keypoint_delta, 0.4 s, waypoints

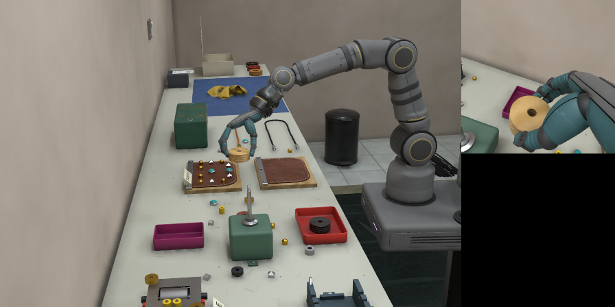R 3 474 1258, -4 86 -51, -100 0 8, 47, tips 12 9 105, 20 69 105, 5 69 105. Base. Camera 691, -1 35 94, 100 4 0

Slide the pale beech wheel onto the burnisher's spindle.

R500500500486500501515500498t501516498i499491499m500492498 B481586500
